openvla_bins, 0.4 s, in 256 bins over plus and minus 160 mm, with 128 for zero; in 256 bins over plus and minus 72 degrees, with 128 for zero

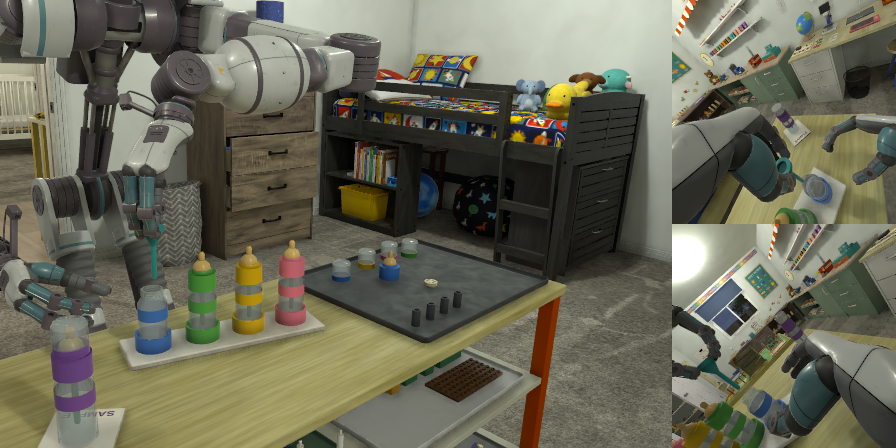R -411 128 1014, 95 26 16, 9 28 -96, 72, tips 22 12 153, 29 105 154, 6 104 154. L -303 0 986, -4 96 27, 6 -27 96, 25, tips 22 -34 153, 30 -80 154, 6 -80 154. Base. Camera 509, 4 -96 -27

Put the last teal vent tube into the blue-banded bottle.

128 128 128 128 128 128 155 128 128 128 128 128 128 128 128 128 124 129 129 128 128 128 21 127 129 128 128 128 128 128 128 128 128 128 128
